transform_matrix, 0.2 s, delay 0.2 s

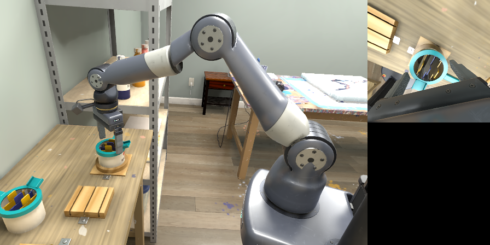R 636 55 93, 0 0 -100, 90 -43 0, 103. Camera 194 591 536, 29 -83 -47, -93 -36 6
matrix: 0.425 0.905 -0.001 0.636 0.905 -0.425 0.003 0.055 0.002 -0.002 -1.000 0.093; gripper: 0.103

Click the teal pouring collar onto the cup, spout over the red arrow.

matrix: 0.425 0.905 0.001 0.636 0.905 -0.425 0.003 0.055 0.003 -0.001 -1.000 0.088; gripper: 0.104
